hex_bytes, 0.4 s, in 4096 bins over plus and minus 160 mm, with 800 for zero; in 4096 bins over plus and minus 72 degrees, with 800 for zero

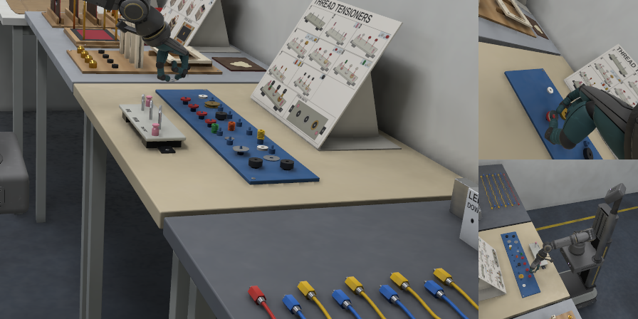R -117 409 1791, 5 100 4, 80 -6 60, 7, tips 15 24 91, 15 51 92, 6 36 55. Base. Camera 470, 3 31 95, 100 -8 0

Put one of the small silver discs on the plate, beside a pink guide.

5F2501779800800800FFF80380F80480080080080080D7F4800800800
